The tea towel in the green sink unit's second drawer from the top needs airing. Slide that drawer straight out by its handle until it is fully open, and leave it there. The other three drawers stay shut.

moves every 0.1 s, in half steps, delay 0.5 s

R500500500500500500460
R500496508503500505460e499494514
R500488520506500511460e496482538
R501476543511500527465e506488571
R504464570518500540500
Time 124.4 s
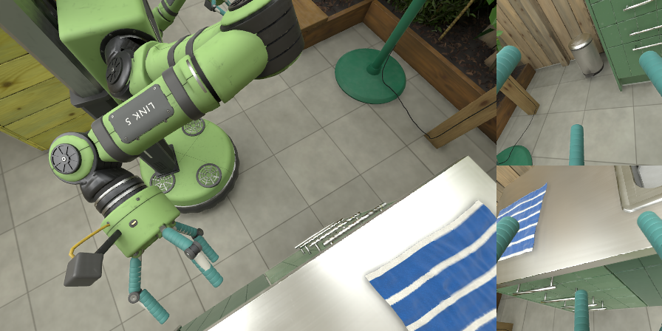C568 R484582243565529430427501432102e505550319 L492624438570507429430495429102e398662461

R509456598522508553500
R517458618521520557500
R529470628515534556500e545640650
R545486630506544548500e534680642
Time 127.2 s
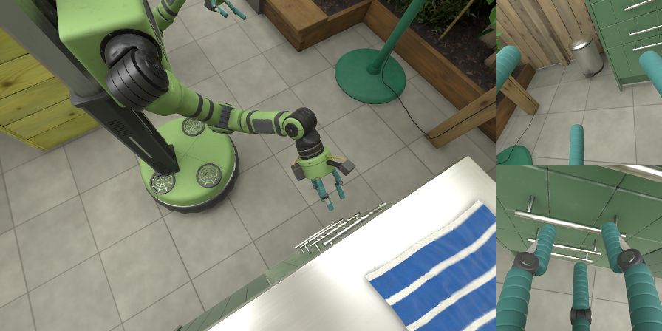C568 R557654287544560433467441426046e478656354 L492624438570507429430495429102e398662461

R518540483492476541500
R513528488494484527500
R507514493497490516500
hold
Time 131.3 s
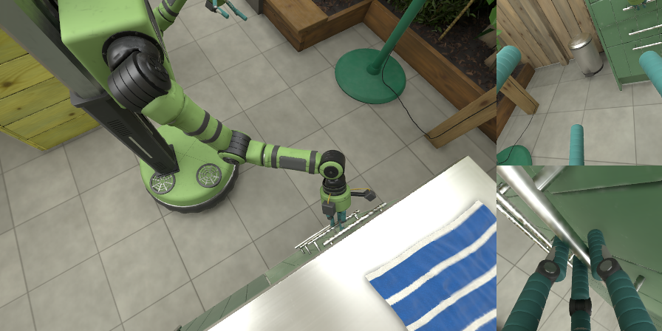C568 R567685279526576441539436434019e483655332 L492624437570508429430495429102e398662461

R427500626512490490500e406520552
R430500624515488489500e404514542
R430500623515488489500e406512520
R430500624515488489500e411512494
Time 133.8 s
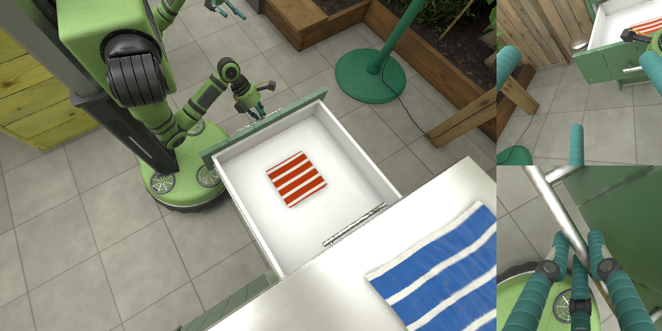C568 R512684372551582473544448427019e433665347 L492624438570507429430495429102e398662461

R494500519
R494500519
R494500519
R494500521e498500500
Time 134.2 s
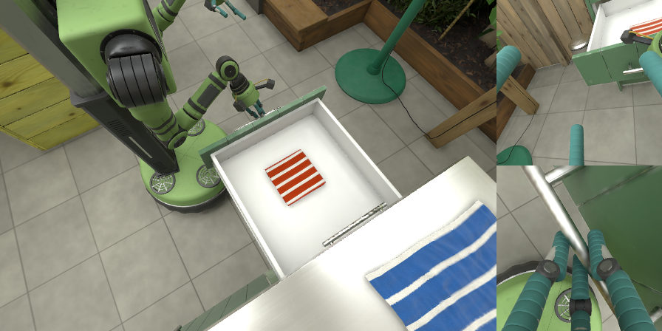C568 R511684374551581473544448427019e434665347 L492624438570507429430495429102e398662461

R500500502500500500500
R502500502502498498500
hold
hold
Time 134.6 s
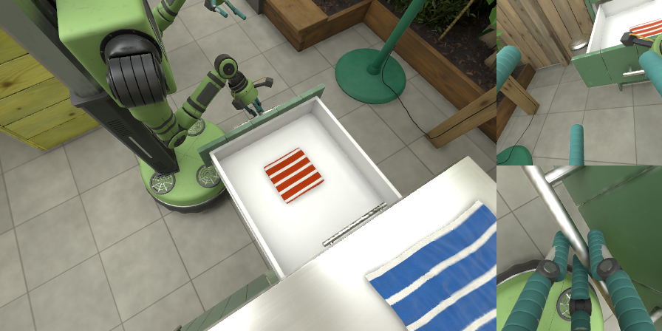C568 R510684375552581473544448427019e433665347 L492624438570507429430495429102e398662461

hold
hold
R501500504502500498527
R503500505502498498500
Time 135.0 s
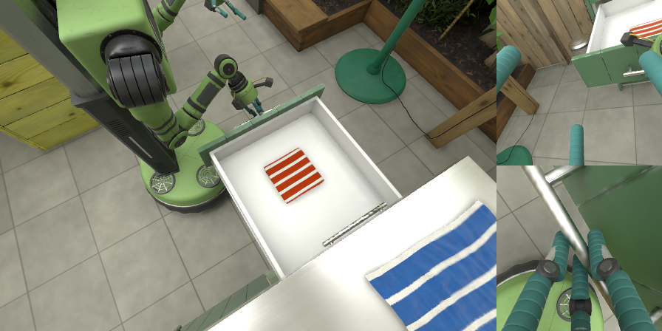C568 R510684375552581473544448427019e434665347 L492624438570507429430495429102e398662461

R502500502502498498500
R502500498
hold
R501494504503498496500
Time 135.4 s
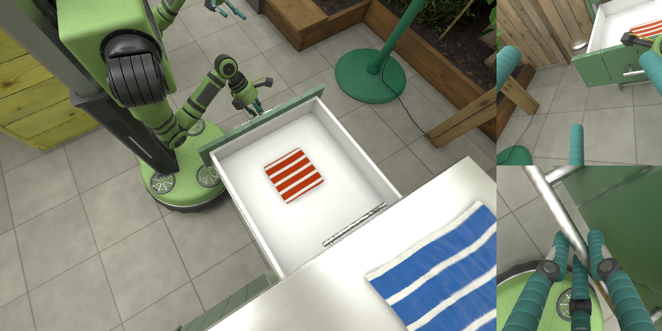C568 R510684375552581473544448427019e434665347 L492624438570507429430495429102e398662461

R500486510506496493500
R501468523508492489500
R501452535509490486500
R497438553509488484500e507498514
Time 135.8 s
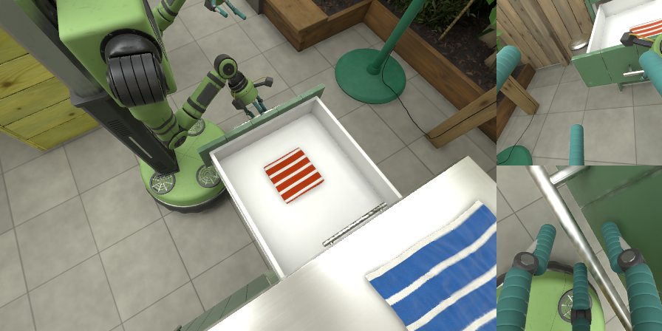C568 R510684376553581475544449426046e434665346 L492624438570507429430495429102e398662461

R490434567512488482500e519500518
R486440569509490484500e532502513
R484454558509492487500e532502513
R488472538e520500510
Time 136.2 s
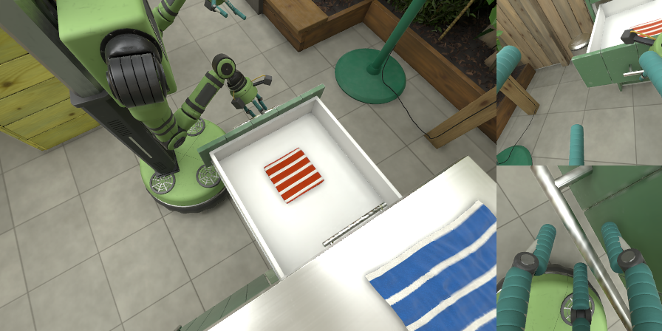C568 R511681378557580479544449426046e433665346 L492624438570507429430495429102e398662461

R494488521
hold
hold
hold
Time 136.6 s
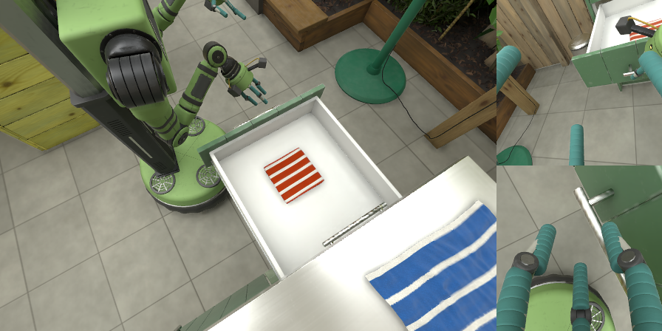C568 R509671388565575487544449426046e435665349 L492625438570507429430494429102e398662461

hold
hold
hold
hold
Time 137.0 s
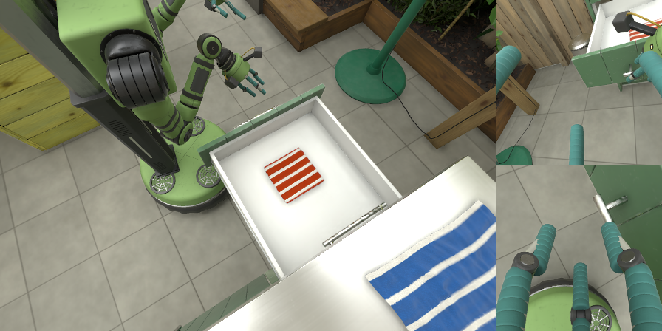C568 R508668393567573490544449426046e438665350 L492624438570507429430495429102e398662462

hold
hold
hold
hold
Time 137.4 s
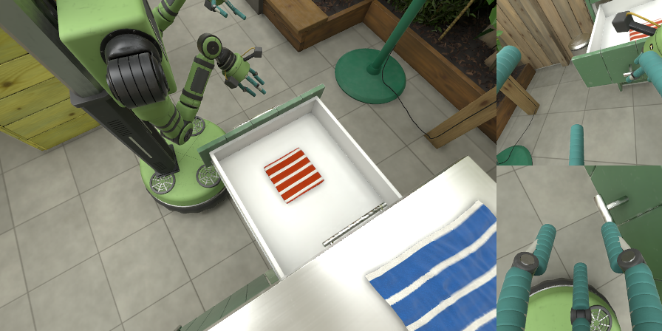C568 R508668393567573490544450426046e438665350 L492624438570507429430495429102e398662462

hold
hold
hold
hold
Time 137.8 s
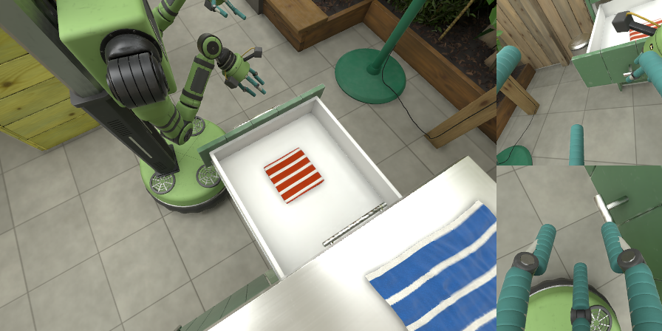C568 R508668393567573490544450426046e438665350 L492624438570507429430495429102e398662462

done
